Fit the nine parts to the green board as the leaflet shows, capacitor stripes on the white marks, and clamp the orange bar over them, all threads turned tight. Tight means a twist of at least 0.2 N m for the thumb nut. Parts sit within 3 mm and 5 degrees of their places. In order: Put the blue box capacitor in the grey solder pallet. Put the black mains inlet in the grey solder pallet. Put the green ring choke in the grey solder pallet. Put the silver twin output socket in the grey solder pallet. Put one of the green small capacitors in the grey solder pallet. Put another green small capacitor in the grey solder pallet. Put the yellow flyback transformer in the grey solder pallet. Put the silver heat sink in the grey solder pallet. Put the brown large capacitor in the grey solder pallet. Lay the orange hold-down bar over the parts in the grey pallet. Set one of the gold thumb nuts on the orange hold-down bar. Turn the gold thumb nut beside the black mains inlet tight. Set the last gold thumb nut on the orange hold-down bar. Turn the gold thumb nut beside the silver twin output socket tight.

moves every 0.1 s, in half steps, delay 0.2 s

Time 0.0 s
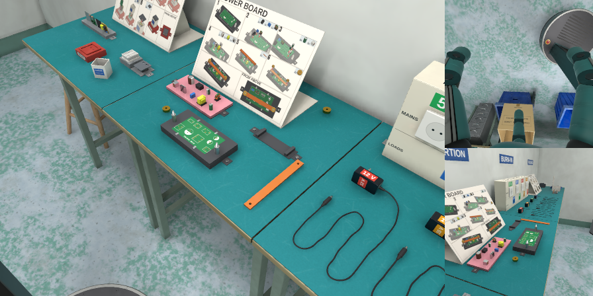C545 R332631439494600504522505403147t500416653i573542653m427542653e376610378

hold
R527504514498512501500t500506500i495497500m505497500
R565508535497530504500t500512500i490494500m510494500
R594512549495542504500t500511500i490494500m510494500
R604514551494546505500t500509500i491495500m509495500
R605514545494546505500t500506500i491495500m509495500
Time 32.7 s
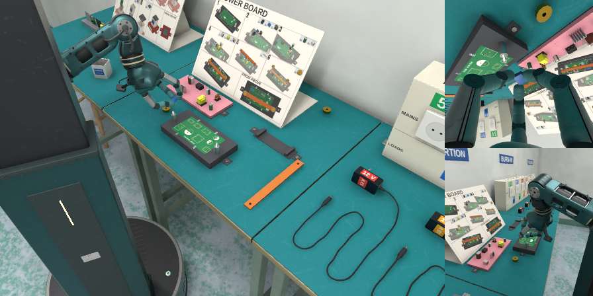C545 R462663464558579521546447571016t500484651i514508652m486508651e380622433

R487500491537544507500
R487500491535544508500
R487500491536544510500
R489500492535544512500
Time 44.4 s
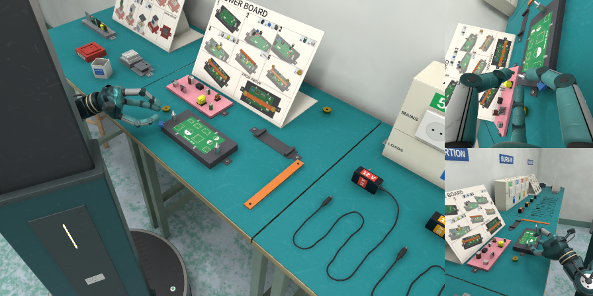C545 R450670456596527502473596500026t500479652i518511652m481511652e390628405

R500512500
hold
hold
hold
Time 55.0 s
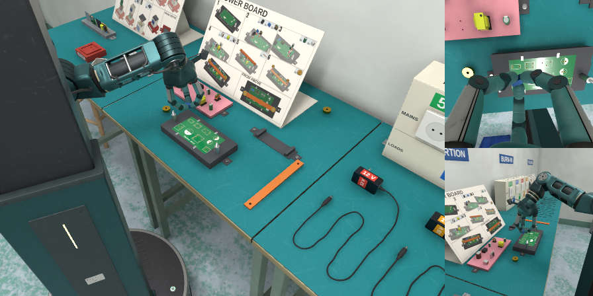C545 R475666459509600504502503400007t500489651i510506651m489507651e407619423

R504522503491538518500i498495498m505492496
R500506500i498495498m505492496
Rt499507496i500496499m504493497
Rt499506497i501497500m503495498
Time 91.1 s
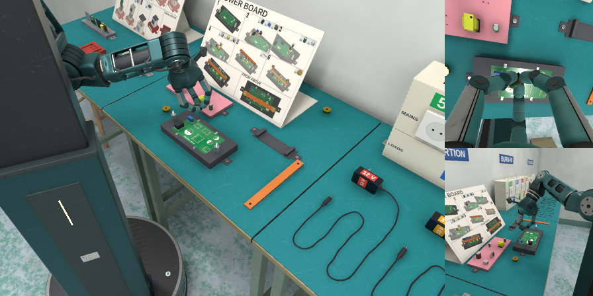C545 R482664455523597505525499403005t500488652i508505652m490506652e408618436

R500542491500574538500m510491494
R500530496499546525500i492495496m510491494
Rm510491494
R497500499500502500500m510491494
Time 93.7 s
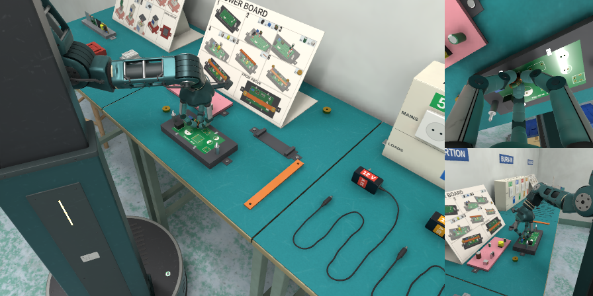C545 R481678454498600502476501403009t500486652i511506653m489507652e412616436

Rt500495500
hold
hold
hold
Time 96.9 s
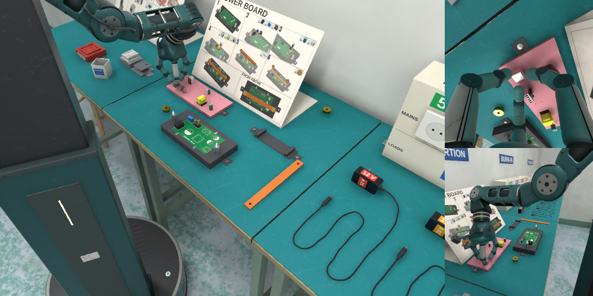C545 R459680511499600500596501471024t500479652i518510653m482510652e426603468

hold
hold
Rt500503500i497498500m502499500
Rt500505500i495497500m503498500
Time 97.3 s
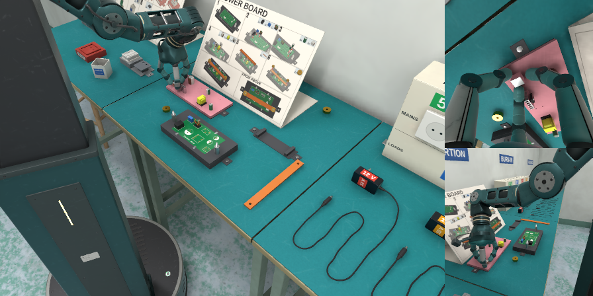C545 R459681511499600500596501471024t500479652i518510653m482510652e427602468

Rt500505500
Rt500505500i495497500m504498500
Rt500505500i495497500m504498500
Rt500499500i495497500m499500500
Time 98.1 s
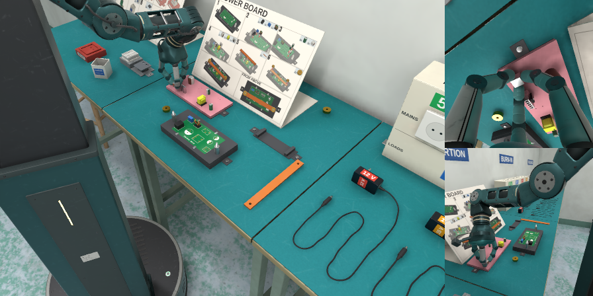C545 R459681511499600500596501471013t500485653i510506653m485509653e427602468

Rm508495496
hold
Rt500507497m508495496
hold
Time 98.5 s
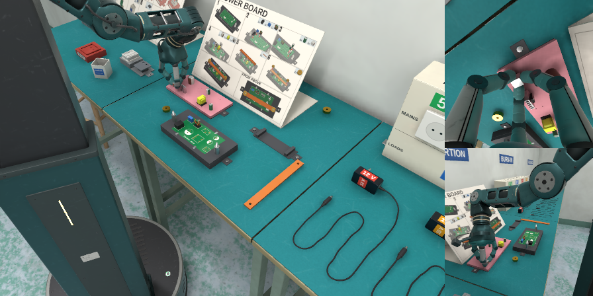C545 R459681511499600500596501471011t500486653i510506652m486508652e427602468

hold
R500486500i493496496m508494495
R500472500503500496500m509494495
R500464496512496488500t500508496m509494495
R499462489520492477500m509493495
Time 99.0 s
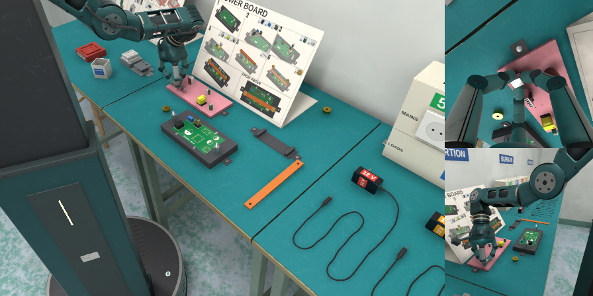C545 R459678511500600501596500471011t500486653i510506652m486508652e425604467

R498460487525490473500i492495495m510493494
R499458485526488470500t500509496m510492494
R505454469525478459500m510492494
R513454448524468447500m510492494
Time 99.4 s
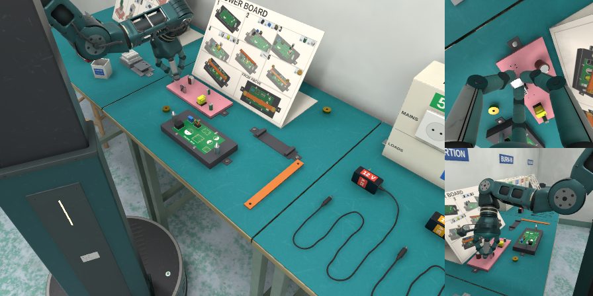C545 R460670509517597518596487476011t500486652i510506652m486508652e413613456

R520468424511462444500m510492494
R526486410496462449500m510492494
R532498403480464454500m510492494
R534502402471466458500m510492494
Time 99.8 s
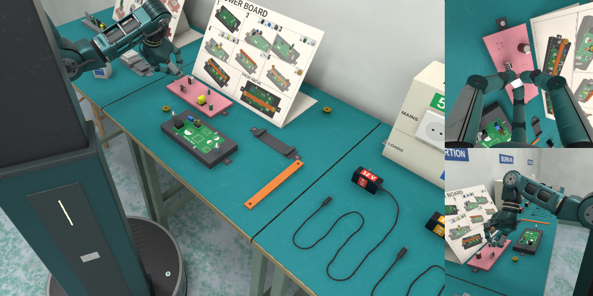C545 R464663495544583534589454498011t500486652i510506652m486508652e398619444

R534502402464468466500m510492494
R534502402458470471500m510492494
R534502402454472477500m510491494
R534502402452474483500m510491494
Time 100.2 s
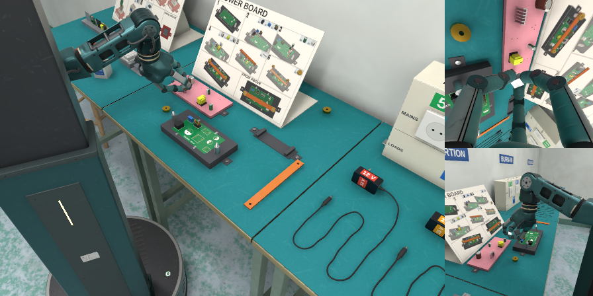C545 R472662475557577528571436530011t500486652i510506652m486508652e392621439

R534500404452472492500m510491494
R536500403450470502500m510491494
R539500404449468513500m510491494
R537502405451464523500i493496496m510491494
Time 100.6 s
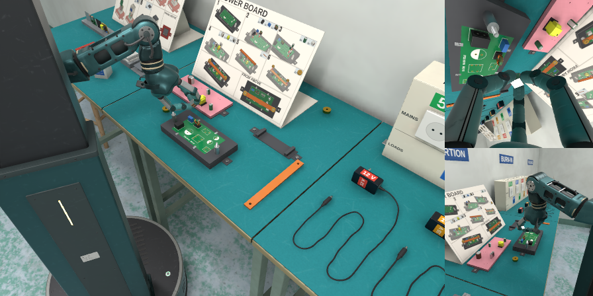C545 R479662454558580514557448564011t500486652i510506652m486508652e393620438

R537506410459460539500m510491494
R534512418467460553500t499510495m510491494
R530528437479462559500t499510495m510491494
R522544458489466561500t499510495m510491494
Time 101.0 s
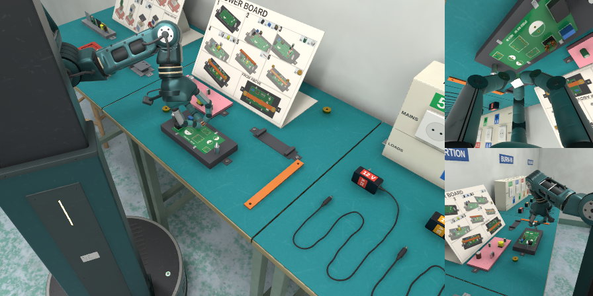C545 R485664435533594503543483589011t500486652i510506652m486508652e409617440

R514540473494474549500t499509496m510491494
R506520488497488526500t499509496m510491494
Rt499509496m510491494
Rm510490493
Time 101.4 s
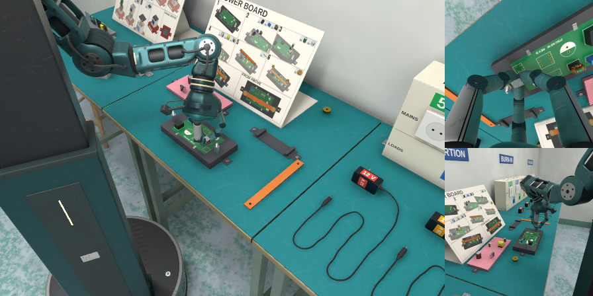C545 R488672429499600501529499596011t500486652i510506652m486508652e427609439

Rt499510495m510490493
Rm510490494
R502502499499500498500t499509495m509491494
R501512502496500497500m509491494
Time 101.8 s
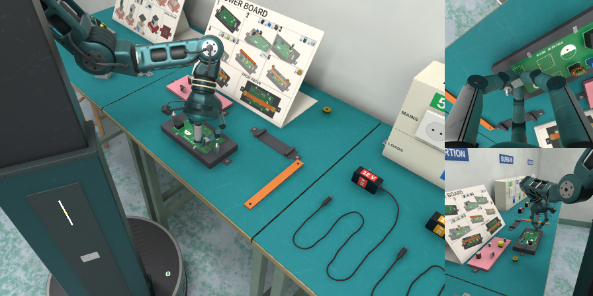C545 R487672429500600500529500596011t500486652i510506652m486508652e427609440

R498524505494500496500t499509496i494496497m509491494
R496526506494500496500t499509496m510490494
R497520504t499509496m510490494
R499514503m510490494
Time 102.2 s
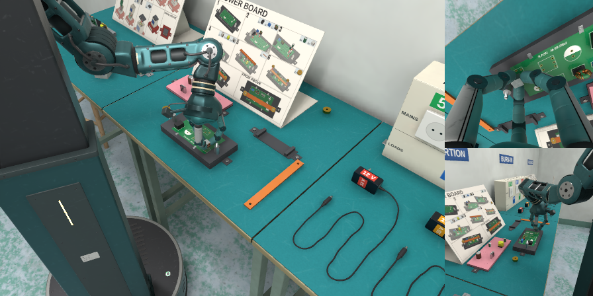C545 R487676430502600497529502596011t500486652i510506652m486508652e426610441

R500510500m510490494
R502508499m510490494
R502508499m510490494
Rt499510496m510490494
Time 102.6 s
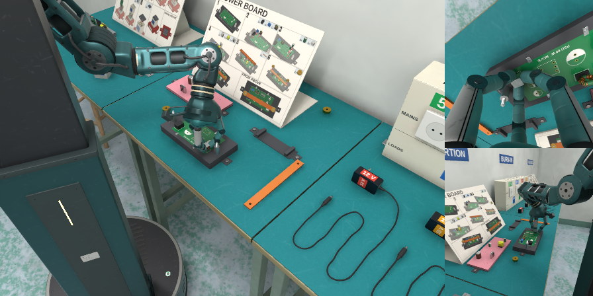C545 R487678430502600497529503596011t500486652i510506652m486508652e426610441

R500502500t499509496m509490494
Rt499509496m509490494
Rt499509495m509490494
Rt499508496i495497497m507492495
Rt500503499i498499499m503497498
R500500500t500499500i501500500m499500500
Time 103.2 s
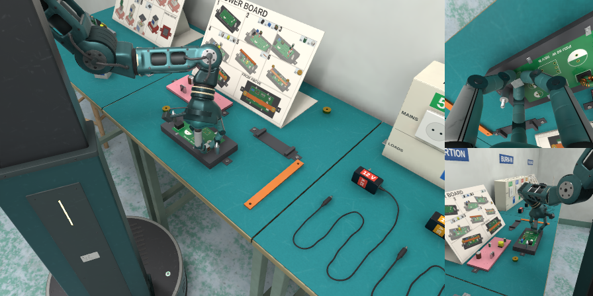C545 R487679430502600497529503596012t500485652i510506652m486508652e427610441

R500498500t500499500i501501500
Rt500498500i502501500m499501500
Rt500498500i502501500m498501500
Rt500495500i505503500m496503500
Rt500494500i508504500m494503500
Rm496502500
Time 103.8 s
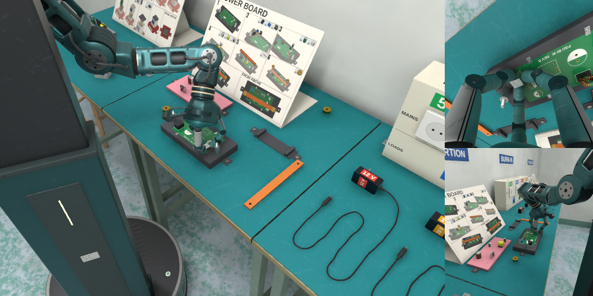C545 R487678430502600497529503596017t500483653i512507652m484509652e426610441

Rm499501501
hold
Rm501500500
hold
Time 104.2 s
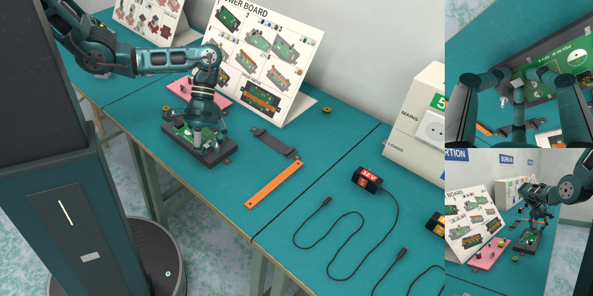C545 R487678430502600497529503596029t500477653i520511652m480512653e426610441

hold
R500484500t500499500i501500500
R500466500501496497500m499500500
R498448510499482485500
R495436522497466470500
R492442539494450463500
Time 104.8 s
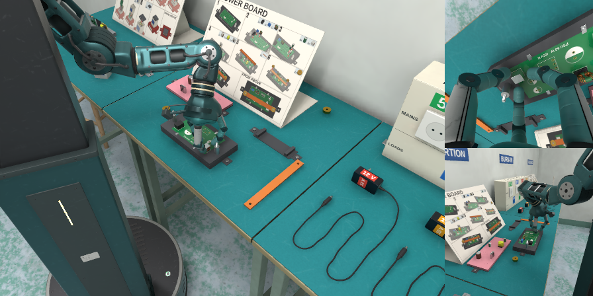C545 R487674430504600497527502596030t500476653i520512652m480512652e422612441

R493462561491438462500
R495482582488428466500
R499494596486422471500
R499500602487422477500
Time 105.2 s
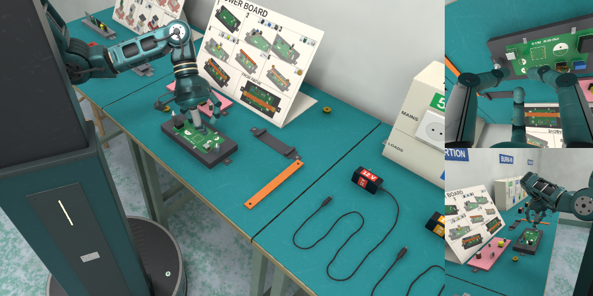C545 R487663440530595499489504599030t500476653i520512652m480512652e403619441

R500502604485424483500
R499502606483424488500
R499502606481424493500
R501500606478424501500
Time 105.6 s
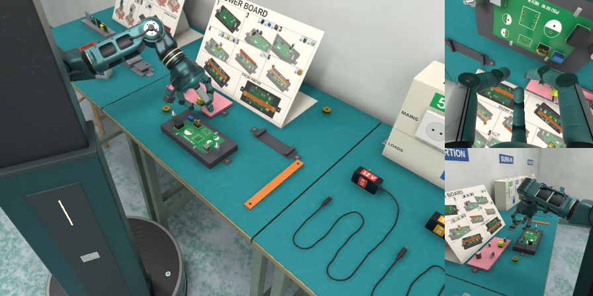C545 R487663462542590509440520578030t500476653i520512652m480512652e394620441

R504500607477424507500
R505504599475424516500
R503510591472426524500
R505530575471432532500
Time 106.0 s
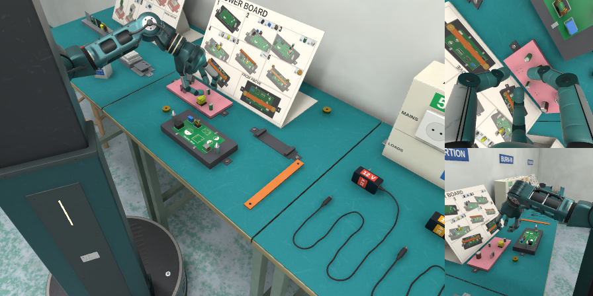C545 R487663484533593514409527531030t500476653i520512652m480512652e399619446

R506562555471438538500
R505562533479456534500
R502534513491480518500
R500508500498494505500
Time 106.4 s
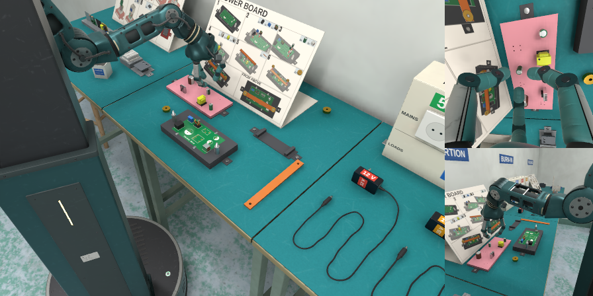C545 R487672497505600502402505481030t500476653i520512652m480512652e414613456

hold
hold
hold
R500510504500502500500t500505500i496498500m504498500
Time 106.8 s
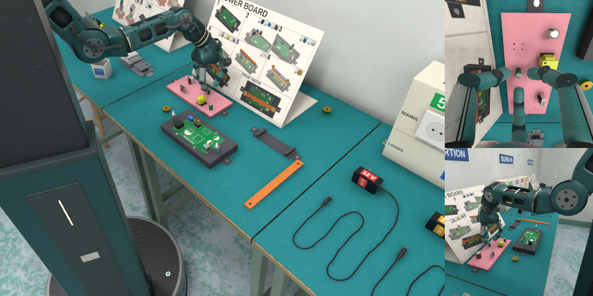C545 R487674498500600500403500476030t500476653i520512652m480512652e416612457

R499518507
R498520505502502499500t500505500m504498500
R498520501t500503499i497499499m503498499
R497520499t500506498i493496497m507496497
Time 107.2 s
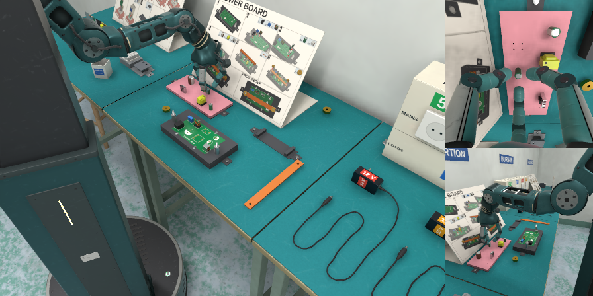C545 R487677499500600500403500477023t500480653i517510652m482510653e416612457

R500516500t500501500i499499500m501500500
R501508502t500499501
Rt500497501
hold
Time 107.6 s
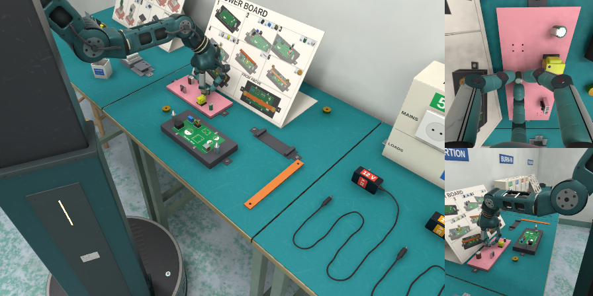C545 R487680499500600501403500478015t500484652i514508651m486508651e416612458

hold
Rt500503500i499499501m502499500
Rt500505500i497498501m504498500
Rt500505500
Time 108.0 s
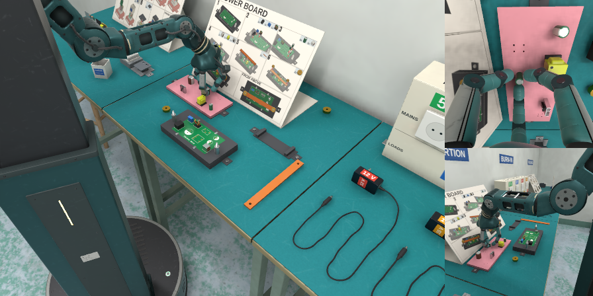C545 R487680499500600501403500478018t500482652i515509652m485509652e416612458

Rt500505500i495497500m504498500
Rt500505500i495497500m504498500
Rt500500499i499499499m504498500
Rt500503498i495497497m504498498
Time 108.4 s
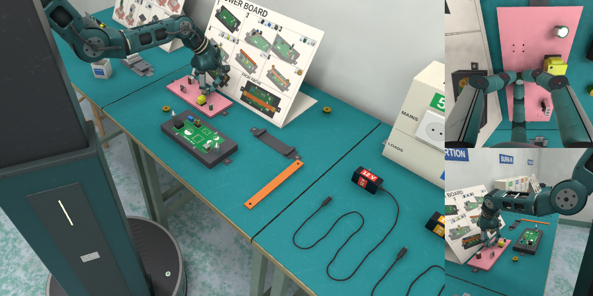C545 R487680499500600501403500478010t500487653i512507653m488507653e416612458

Rt500507496i491495494m507496495
Rm507496495
hold
hold
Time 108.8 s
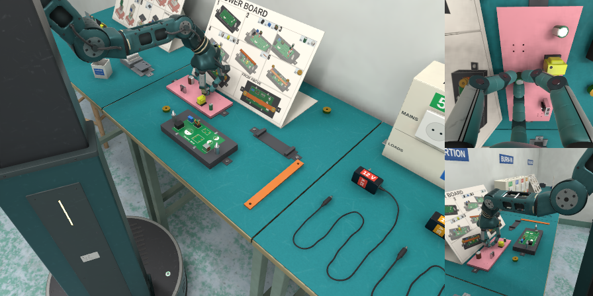C545 R487680499500600501403500478008t500488652i511506653m489506652e416612458

R500486500
R499468498501502497500
R499438489510514484500
R499418474521528470500
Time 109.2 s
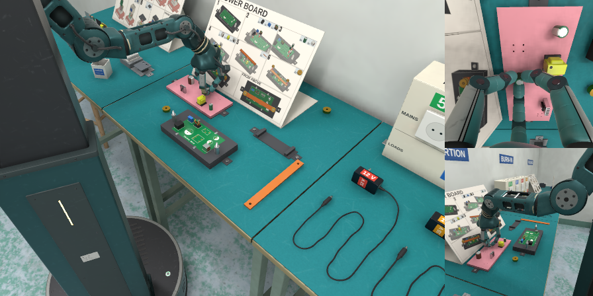C545 R487678499500600501402500478008t500488652i511506652m490506652e415612457

R496430444529546462500
R497456418533560462500t500507497i490494495m508495496
R499482399530564470500t500508496i489493494m509494495
R503496395525564482500m510494494
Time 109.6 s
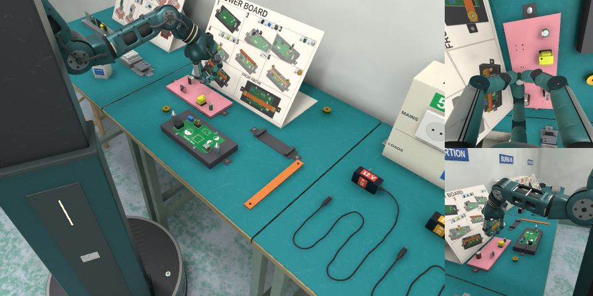C545 R487664491524596514403523504008t500488652i511506652m490506652e400619446

R507502393521564492500
R509502392516564501500t500508496
R508500390511564510500
R508502390509564518500
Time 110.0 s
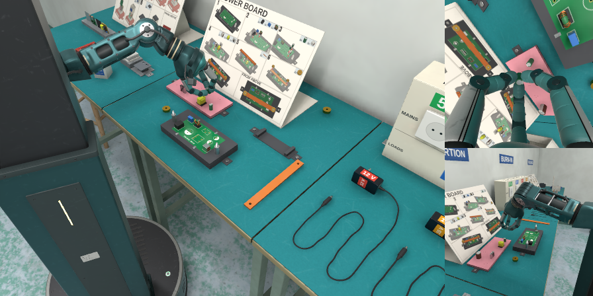C545 R488663469541590515419528551007t500488652i511506653m490506652e392621439

R508502395507566530500
R509508398505568539500
R512528422503562549500
R511548444502552556500
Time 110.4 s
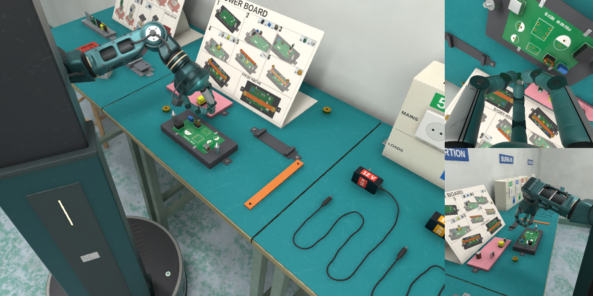C545 R489663447531595505448513584007t500488652i511506653m490506652e402619441

R507538468501534544500
R500514487499516521500
R496502497i490493494m509495495
Rt500506498i492495496m506496497
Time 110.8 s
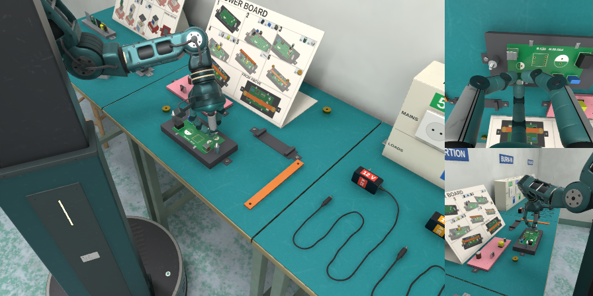C545 R491671436500600501475499597007t500488652i511506653m490506652e421612442

Ri492495496
R499510503502500499500i492495496
R500522504505498502500t500506497i492494495
R499526503
